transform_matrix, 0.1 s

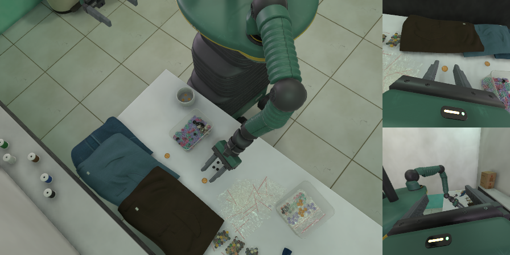R 402 -136 525, -16 98 -7, 98 17 11, 110. L 486 360 67, 75 -8 -66, -10 -100 0, 44. Camera 675 660 1367, -19 -35 -92, -76 65 -9
right matrix: -0.123 0.979 -0.163 0.402 0.051 0.170 0.984 -0.136 0.991 0.112 -0.071 0.525; gripper: 0.110
left matrix: 0.659 -0.098 0.746 0.486 -0.063 -0.995 -0.075 0.360 0.750 0.002 -0.662 0.067; gripper: 0.044

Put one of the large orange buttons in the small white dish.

right matrix: -0.124 0.979 -0.163 0.402 0.050 0.171 0.984 -0.136 0.991 0.114 -0.070 0.526
left matrix: 0.665 -0.096 0.740 0.496 -0.066 -0.995 -0.070 0.357 0.744 -0.002 -0.669 0.054
